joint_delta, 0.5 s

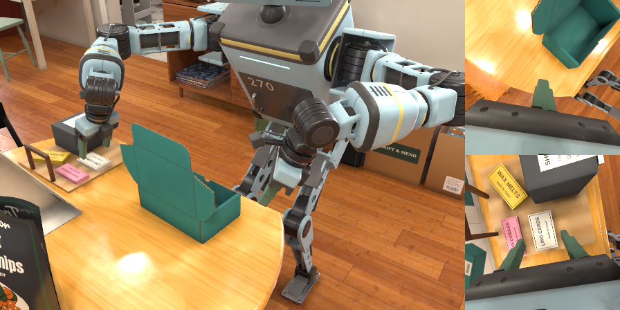R joints 126 39 -98 88 -102 99 138, 585 -301 67, 0 -36 -93, -100 0 0, 71. L joints 138 58 -102 98 -71 67 -26, 570 266 138, 17 -38 -91, -89 -45 2, 0. Torso joints 303. Base. Camera 1184 651 690, -68 -52 -52, -61 80 0

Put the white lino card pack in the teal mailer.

R464514488491470460491500 L500500500500500500500501 B500500500
